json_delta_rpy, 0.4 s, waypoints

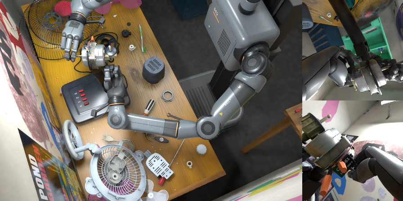R 734 -38 400, 45 68 -58, 21 56 81, 2, tips 16 38 123, 24 56 124, 6 56 124, -13 41 61. L 622 10 368, 5 -65 76, 40 71 58, 0, tips 14 -45 105, 24 -50 107, 6 -44 69, -13 -42 61. Base. Camera 675 587 1384, -16 -35 -93, -94 33 4

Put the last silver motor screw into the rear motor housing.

{"right": {"position": {"x": 2.5, "y": -0.7, "z": 4.7}, "rotation": {"roll": 1.7, "pitch": 1.7, "yaw": 8.4}, "grip": 0.23, "thumb": {"thumb_x": 0.6, "thumb_y": -10.7, "thumb_z": 0.9}, "index": {"index_x": 0.6, "index_y": 9.1, "index_z": 0.9}, "middle": {"middle_x": 0.0, "middle_y": 9.3, "middle_z": 0.8}, "ring": {"ring_x": 0.1, "ring_y": -0.7, "ring_z": 6.0}}, "left": {"position": {"x": -1.8, "y": 4.7, "z": -5.2}, "rotation": {"roll": 0.1, "pitch": 0.0, "yaw": 0.0}, "grip": 0.04, "thumb": {"thumb_x": 3.0, "thumb_y": 13.0, "thumb_z": 3.0}, "index": {"index_x": 0.7, "index_y": -11.7, "index_z": 2.7}, "middle": {"middle_x": 0.0, "middle_y": 0.0, "middle_z": 6.0}, "ring": {"ring_x": -0.1, "ring_y": 1.7, "ring_z": 5.2}}, "base": {"forward": -0.1, "left": 0.0, "turn_left": 0.0}}
